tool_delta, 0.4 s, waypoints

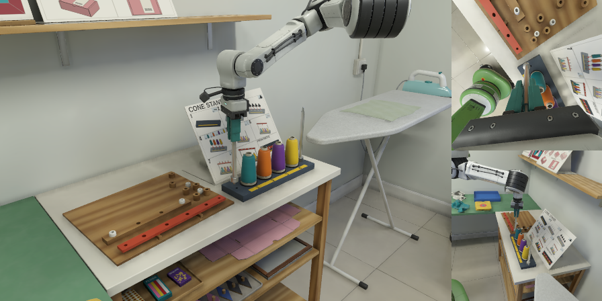R 18 378 1049, 0 100 0, -36 0 93, 14. Base. Camera 1396, -1 38 93, 100 2 0

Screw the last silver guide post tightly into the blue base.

R478502498500500494486 B500500500
